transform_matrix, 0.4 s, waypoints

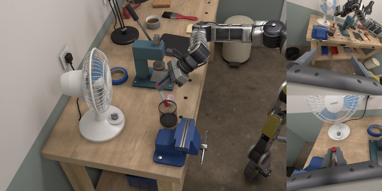R 542 -387 225, 64 -42 -64, -55 -84 0, 14. L 379 72 240, 19 -87 -45, -95 -27 13, 110. Camera 1112 341 1147, -38 -58 -72, -76 64 -11
right matrix: 0.540 -0.547 0.640 0.542 -0.351 -0.837 -0.419 -0.387 0.765 0.002 -0.644 0.225; gripper: 0.014
left matrix: 0.233 -0.954 0.187 0.379 -0.406 -0.270 -0.873 0.072 0.884 0.128 -0.450 0.240; gripper: 0.110

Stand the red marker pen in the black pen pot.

right matrix: 0.539 -0.547 0.640 0.542 -0.353 -0.837 -0.418 -0.387 0.765 0.000 -0.644 0.149; gripper: 0.009
left matrix: 0.233 -0.954 0.187 0.379 -0.406 -0.270 -0.873 0.072 0.884 0.127 -0.450 0.240
